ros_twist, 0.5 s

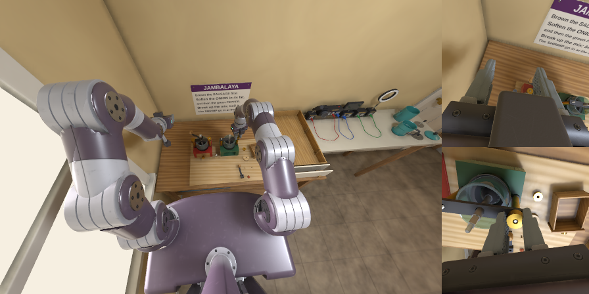R 572 -175 1040, -1 0 -100, 31 -95 0, 24. L 536 216 1297, 82 5 -57, 6 -100 0, 60. Base. Camera 12 -7 1840, 52 -5 -85, -10 -100 0

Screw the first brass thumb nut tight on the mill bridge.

right_twist: {linear: {x: 0.001, y: 0.000, z: 0.000}, angular: {x: 0.00, y: 0.00, z: 0.39}}
right_gripper: {position: 0.039}
left_twist: {linear: {x: 0.000, y: 0.000, z: 0.000}, angular: {x: 0.00, y: 0.00, z: 0.00}}
left_gripper: {position: 0.060}
cmd_vel: {linear: {x: 0.000, y: 0.000}, angular: {z: 0.000}}
